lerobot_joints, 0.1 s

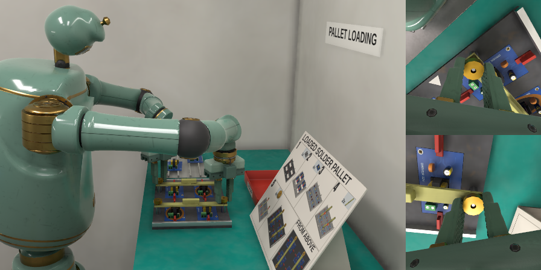R joints 97 13 -100 79 -120 94 114, 534 -32 55, 0 0 -100, 97 26 0, 24. L joints 79 43 -85 132 110 -114 -113, 357 146 55, 0 0 -100, 85 53 0, 23. Torso joints 266. Base. Camera 262 -1253 611, 16 95 -28, 99 -16 1
{"right_j1.pos": 96.8, "right_j2.pos": 12.5, "right_j3.pos": -99.6, "right_j4.pos": 79.1, "right_j5.pos": -120.1, "right_j6.pos": 94.5, "right_j7.pos": 113.8, "right_grip.pos": 22, "left_j1.pos": 79.3, "left_j2.pos": 43.0, "left_j3.pos": -85.0, "left_j4.pos": 132.0, "left_j5.pos": 109.7, "left_j6.pos": -113.8, "left_j7.pos": -112.6, "left_grip.pos": 21, "t1.pos": 265.7, "forward.pos": 0.0, "left.pos": 0.0, "turn_left.pos": 0.0}

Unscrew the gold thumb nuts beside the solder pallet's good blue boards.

{"right_j1.pos": 98.7, "right_j2.pos": 12.1, "right_j3.pos": -102.4, "right_j4.pos": 79.1, "right_j5.pos": -116.6, "right_j6.pos": 91.8, "right_j7.pos": 87.1, "right_grip.pos": 0, "left_j1.pos": 82.3, "left_j2.pos": 43.3, "left_j3.pos": -88.0, "left_j4.pos": 132.3, "left_j5.pos": 108.9, "left_j6.pos": -110.6, "left_j7.pos": -86.2, "left_grip.pos": 0, "t1.pos": 265.6, "forward.pos": 0.0, "left.pos": -0.2, "turn_left.pos": 0.0}
